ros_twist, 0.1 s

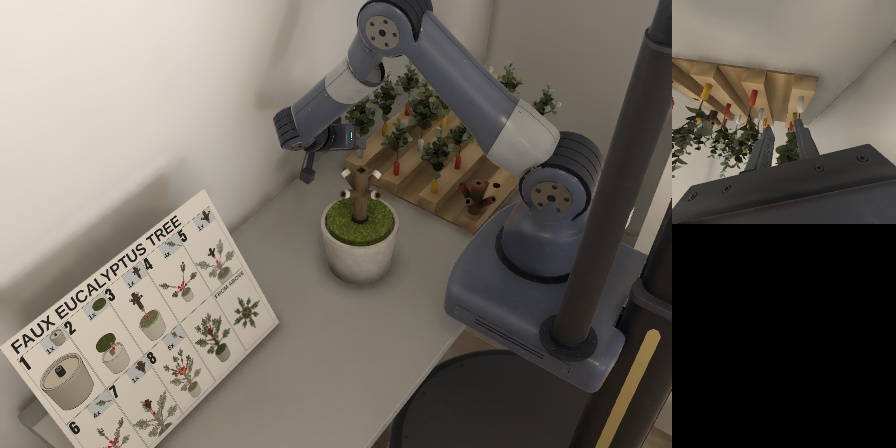R 531 -80 128, -6 -76 -64, 91 22 -35, 30. Base. Camera -218 965 1173, 43 -56 -71, -80 -60 -1

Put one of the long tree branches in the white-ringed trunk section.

twist: {linear: {x: 0.062, y: -0.076, z: -0.132}, angular: {x: -0.48, y: -0.97, z: -0.45}}
gripper: {position: 0.030}
cmd_vel: {linear: {x: 0.000, y: 0.000}, angular: {z: 0.00}}
